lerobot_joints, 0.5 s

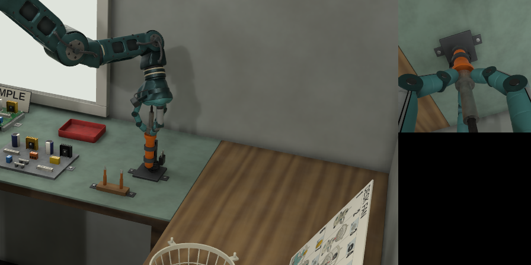R joints 18 38 52 -32 -97 -79, 533 -188 157, 5 11 -99, 51 85 12, 19, tips 0 -18 151, 15 9 152, -15 9 152. Torso joints 795. Camera -892 -1161 976, 78 45 -43, 53 -85 8
{"j1.pos": 17.8, "j2.pos": 38.0, "j3.pos": 51.6, "j4.pos": -32.2, "j5.pos": -97.3, "j6.pos": -79.0, "grip.pos": 13, "thumb_x.pos": 0.0, "thumb_y.pos": -17.9, "thumb_z.pos": 151.5, "index_x.pos": 15.3, "index_y.pos": 8.9, "index_z.pos": 151.9, "middle_x.pos": -15.2, "middle_y.pos": 8.8, "middle_z.pos": 151.6, "t1.pos": 794.9}

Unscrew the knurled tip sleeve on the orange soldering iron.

{"j1.pos": 19.6, "j2.pos": 28.1, "j3.pos": 70.1, "j4.pos": -19.9, "j5.pos": -72.0, "j6.pos": -141.5, "grip.pos": 3, "thumb_x.pos": 0.0, "thumb_y.pos": -3.3, "thumb_z.pos": 144.0, "index_x.pos": -3.6, "index_y.pos": -4.1, "index_z.pos": 140.0, "middle_x.pos": 2.9, "middle_y.pos": -1.3, "middle_z.pos": 140.8, "t1.pos": 794.9}
